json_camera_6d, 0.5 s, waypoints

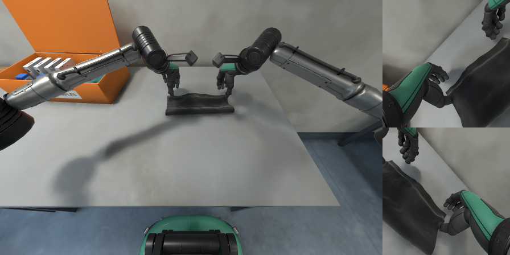R 131 -149 516, 1 60 80, -25 -77 59, 44, tips 15 17 124, 21 77 125, 4 77 125, -13 77 121, -28 79 110. L -71 -155 518, -1 60 80, -18 79 -59, 45, tips 15 -17 124, 21 -76 125, 4 -77 125, -12 -77 122, -28 -79 109. Base. Head 0 38. Camera 369, 0 -60 -80
{"right": {"position": [0.131, -0.149, 0.516], "rotation": [-0.968, 0.203, -0.145, -0.249, -0.770, 0.587], "gripper": 0.044, "thumb": [0.015, 0.017, 0.124], "index": [0.021, 0.077, 0.125], "middle": [0.004, 0.077, 0.125], "ring": [-0.013, 0.077, 0.121], "little": [-0.028, 0.079, 0.110]}, "left": {"position": [-0.071, -0.155, 0.518], "rotation": [0.984, 0.148, -0.095, -0.176, 0.789, -0.588], "gripper": 0.045, "thumb": [0.015, -0.017, 0.124], "index": [0.021, -0.076, 0.125], "middle": [0.004, -0.077, 0.125], "ring": [-0.012, -0.077, 0.122], "little": [-0.028, -0.079, 0.109]}, "base": [0.000, 0.000, 0.000], "head": [-0.001, 0.665]}

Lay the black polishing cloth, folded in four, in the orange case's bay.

{"right": {"position": [0.131, -0.164, 0.496], "rotation": [-0.968, 0.204, -0.144, -0.249, -0.770, 0.587], "gripper": 0.049, "thumb": [0.015, 0.015, 0.124], "index": [0.021, 0.079, 0.125], "middle": [0.004, 0.079, 0.125], "ring": [-0.013, 0.079, 0.121], "little": [-0.028, 0.082, 0.109]}, "left": {"position": [-0.071, -0.170, 0.498], "rotation": [0.984, 0.148, -0.095, -0.176, 0.789, -0.589], "gripper": 0.050, "thumb": [0.015, -0.014, 0.124], "index": [0.021, -0.078, 0.125], "middle": [0.004, -0.079, 0.125], "ring": [-0.012, -0.079, 0.122], "little": [-0.028, -0.082, 0.109]}, "base": [0.000, 0.000, 0.000], "head": [0.001, 0.665]}
